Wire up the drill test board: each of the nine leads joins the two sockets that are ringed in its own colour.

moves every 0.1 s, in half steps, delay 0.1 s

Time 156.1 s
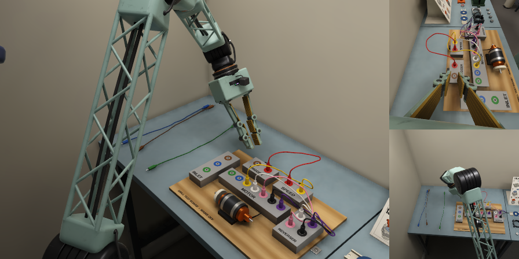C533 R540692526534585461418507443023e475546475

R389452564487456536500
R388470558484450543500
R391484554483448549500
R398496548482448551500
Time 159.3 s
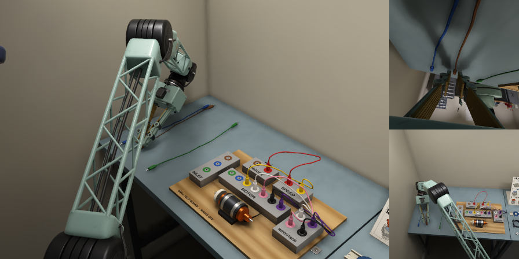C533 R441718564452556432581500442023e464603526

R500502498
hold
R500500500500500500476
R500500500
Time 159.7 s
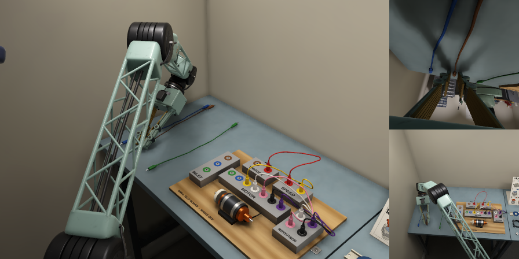C533 R441719564451554432581500442023e464604527

hold
hold
hold
hold
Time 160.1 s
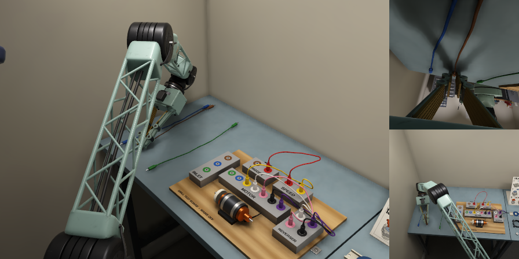C533 R441719564451554432581500442011e464605527

R502476500504500499500
R510450498505502495500
R534422495507508481500
R557414491509514464500
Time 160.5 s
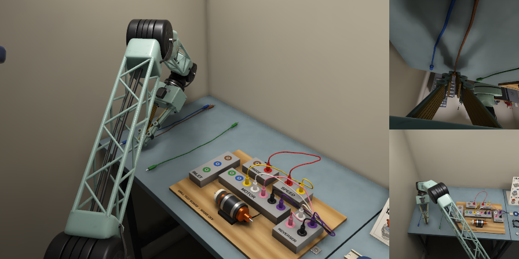C533 R442714564452556433581500441011e464600525

R577420488506520448500
R589436488504526437500
R591452488504528433500
R585456487506528432500
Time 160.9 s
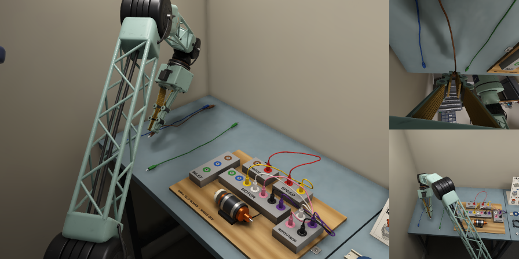C533 R457699561463573442567478429011e466578510

R577460486508528432500
R574464484510530432500
R574468480513532431500
R573472474516532433500
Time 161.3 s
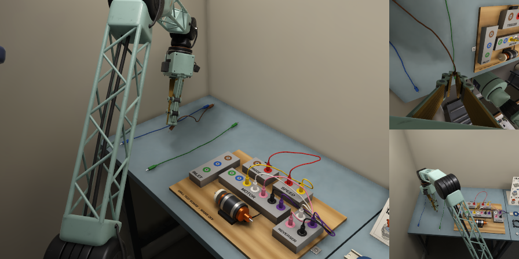C533 R474690558488587451533457416011e462561497

R574476468518534436500
R575482464521534438500
R578486457523534442500
R581490451526534445500
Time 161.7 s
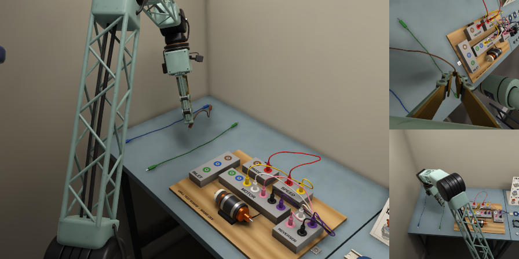C533 R490685551516591462491463408011e456548484

R590496443528534449500
R598502438529534455500
R607504433527534463500
R613504432524534472500
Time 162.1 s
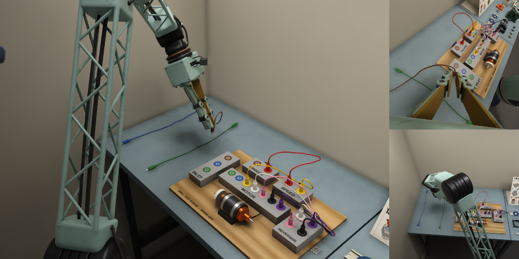C533 R508684540539588472458490410011e455539471

R619504435515530481500
R618510441506524489500
R602536454497520496500
R576558468492514499500
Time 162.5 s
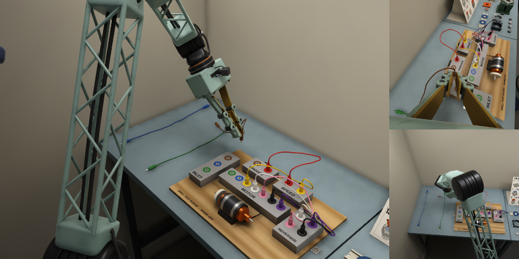C533 R532685526545586474439508421011e465536463

R544564485490508498500
R517552495491502497500
R502530502
hold
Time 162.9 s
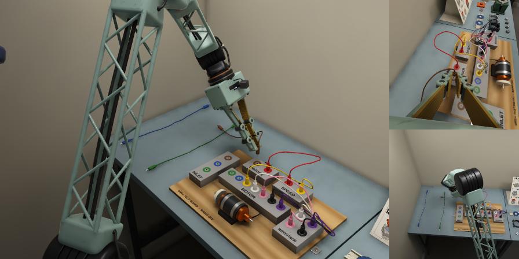C533 R543696522542584466433503426011e474543472

hold
R500502500500500502500
hold
hold
